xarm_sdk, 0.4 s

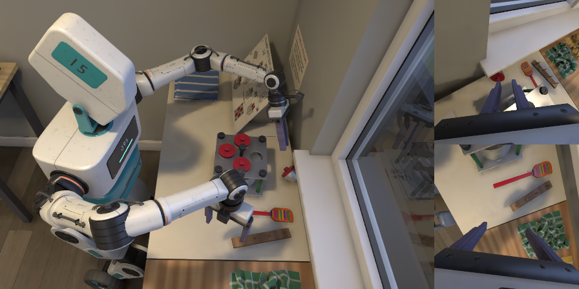R 518 -121 192, 0 0 -100, 97 -26 0, 110. L 653 280 173, 35 -39 -85, -17 -92 35, 30. Base. Camera 558 -571 1172, -12 61 -78, 97 25 5
right.set_servo_cartesian([518.3, -121.4, 192.4, 179.9, 0.0, 74.9])
right.set_gripper_position(733)
left.set_servo_cartesian([653.1, 279.6, 173.2, 157.3, -23.2, -1.3])
left.set_gripper_position(201)
base.move(0.0, 0.0, 0.0)

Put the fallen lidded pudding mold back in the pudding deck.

left.set_servo_cartesian([659.3, 277.3, 106.3, 157.7, -24.3, -1.5])
base.move(0.1, 0.2, 0.0)
